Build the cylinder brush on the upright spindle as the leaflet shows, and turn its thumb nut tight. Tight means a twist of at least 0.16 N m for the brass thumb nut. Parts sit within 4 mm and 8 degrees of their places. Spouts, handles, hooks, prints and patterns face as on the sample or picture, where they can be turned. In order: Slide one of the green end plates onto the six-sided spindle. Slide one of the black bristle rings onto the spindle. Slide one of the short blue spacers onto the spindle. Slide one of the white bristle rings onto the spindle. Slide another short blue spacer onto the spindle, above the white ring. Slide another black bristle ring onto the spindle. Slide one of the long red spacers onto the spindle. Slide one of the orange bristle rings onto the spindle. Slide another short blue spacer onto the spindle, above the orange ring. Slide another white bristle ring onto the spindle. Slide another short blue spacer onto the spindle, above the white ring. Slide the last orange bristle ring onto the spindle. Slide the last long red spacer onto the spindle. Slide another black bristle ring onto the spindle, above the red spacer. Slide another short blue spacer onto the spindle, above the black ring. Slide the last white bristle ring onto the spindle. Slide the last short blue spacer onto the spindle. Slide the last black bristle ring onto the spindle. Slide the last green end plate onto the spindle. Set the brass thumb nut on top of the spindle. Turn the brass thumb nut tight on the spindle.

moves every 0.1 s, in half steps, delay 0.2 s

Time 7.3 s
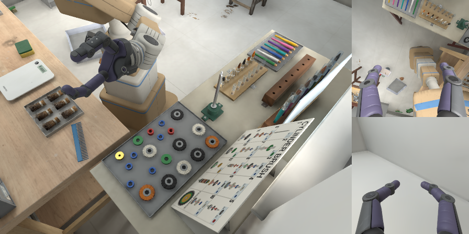C557 R463568315475447419448578465046t500468646i500531646e464623426 L545581510500600500463500407126t500575646i500426647e497520542

R572582509506472542500e436562503
R564592511508474542500
R559600513510474543500
R551608514512476541500
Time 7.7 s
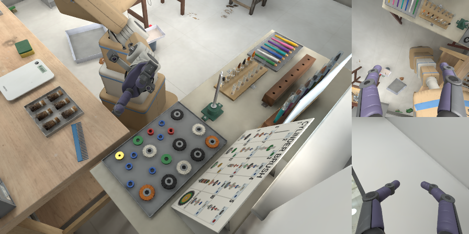C557 R481584316510448415434561456046t500468646i500531646e452635428 L545581510500600500463500407126t500575646i500426647e497519542

R543608516514480539500
R535608518514482537500
R529606517512482535500
R521610519512484535500
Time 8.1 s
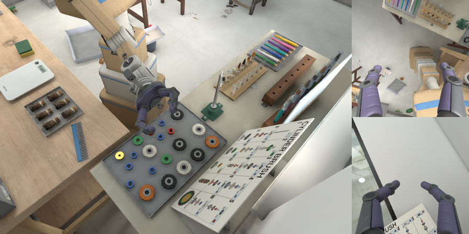C557 R492607318536463414426545450046t500468646i500531646e442642430 L545581510500600500463500407126t500575646i500426647e497520542

R515608521514486535500
R509612522514486535500
R503612524514486535500
R497610524515488533500
